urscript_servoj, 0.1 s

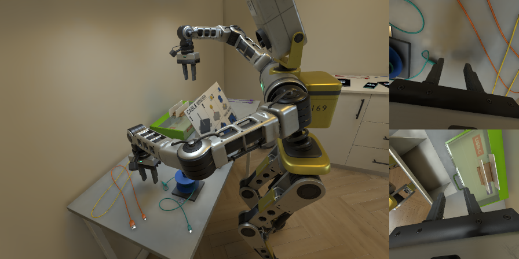R joints 131 38 -111 88 -59 97 -20, 451 -200 327, 0 0 -100, 91 -41 0, 40. L joints 76 38 -83 73 -100 85 116, 538 249 43, 0 2 -100, 99 -14 0, 44. Torso joints 383. Base. Camera 184 752 575, 24 -84 -49, -97 -22 -10
servoj([2.2857, 0.6687, -1.9443, 1.5403, -1.0292, 1.6896, -0.3507]) # right
rq_move(163) # right
servoj([1.3322, 0.6682, -1.4568, 1.2699, -1.7538, 1.4877, 2.0274]) # left
rq_move(154) # left
set_torso([0.383])
set_base([0.000, 0.000, 0.0000])

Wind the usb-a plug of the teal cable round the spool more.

servoj([2.2869, 0.6682, -1.9438, 1.5391, -1.0283, 1.6912, -0.3511]) # right
servoj([1.3961, 0.6821, -1.4761, 1.2951, -1.7113, 1.5234, 2.0387]) # left
set_base([0.000, 0.000, -0.0004])
